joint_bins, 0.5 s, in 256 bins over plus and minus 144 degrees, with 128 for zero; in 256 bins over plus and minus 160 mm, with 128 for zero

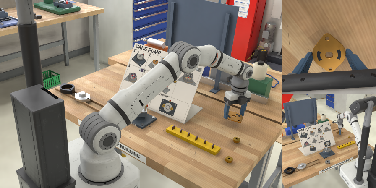R joints 11 54 63 0 63 -77, 743 -127 905, 0 0 -100, 91 -40 0, 79. Torso joints 481. Base. Camera -474 -720 1675, 63 62 -47, 72 -70 3

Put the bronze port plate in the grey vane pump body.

125 112 149 128 123 124 162 128 128 128 128
